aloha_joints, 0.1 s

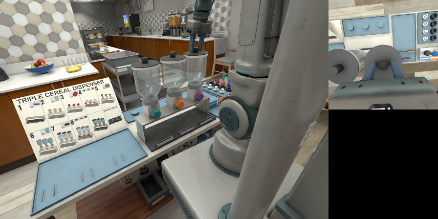R joints 6 0 -16 105 5 65 -28, 459 -141 385, 19 1 -98, 8 -100 0, 43. Torso joints 527. Base. Camera -144 337 502, 78 -37 -50, -46 -88 -7
[0.100, -0.005, -0.283, 1.836, 0.091, 1.137, -0.494, 0.39, 0.527, 0.000, 0.000, 0.000]

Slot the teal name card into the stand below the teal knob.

[0.099, -0.012, -0.281, 1.780, 0.086, 1.198, -0.486, 0.39, 0.527, 0.000, 0.000, 0.000]
